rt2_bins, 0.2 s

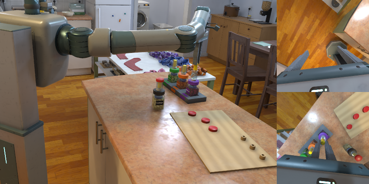R 613 -608 220, 0 0 -100, -99 15 0, 19. L 458 312 306, 0 0 -100, 0 -100 0, 128. Base. Camera -928 -935 668, 85 36 -39, 41 -91 5

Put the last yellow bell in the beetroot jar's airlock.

0 128 128 112 128 128 128 255 128 128 128 128 128 128 0 128 128 128
